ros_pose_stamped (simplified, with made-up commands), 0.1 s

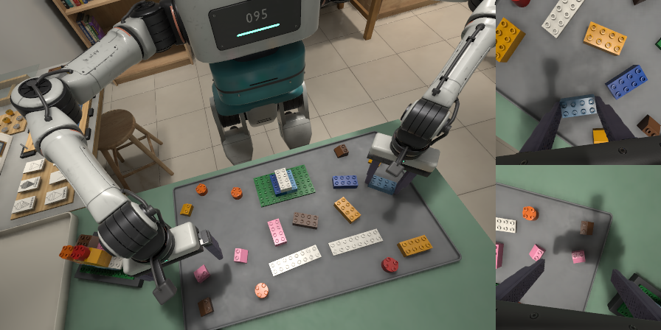R 559 -288 881, 0 -1 -100, 12 -99 0, 128. L 458 235 803, 0 0 -100, -65 -76 0, 62. Base. Camera 718 -96 1470, -54 -1 -84, 21 97 -15
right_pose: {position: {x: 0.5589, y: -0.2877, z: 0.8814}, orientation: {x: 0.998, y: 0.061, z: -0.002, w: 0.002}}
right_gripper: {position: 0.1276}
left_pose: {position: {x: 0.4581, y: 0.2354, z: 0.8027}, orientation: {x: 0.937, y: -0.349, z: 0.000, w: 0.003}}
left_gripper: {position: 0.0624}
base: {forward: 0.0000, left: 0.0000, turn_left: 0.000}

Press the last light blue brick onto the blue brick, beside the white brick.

right_gripper: {position: 0.1280}
left_pose: {position: {x: 0.4577, y: 0.2343, z: 0.8117}, orientation: {x: 0.936, y: -0.352, z: 0.000, w: 0.003}}
left_gripper: {position: 0.0526}
base: {forward: -0.0001, left: 0.0000, turn_left: 0.000}
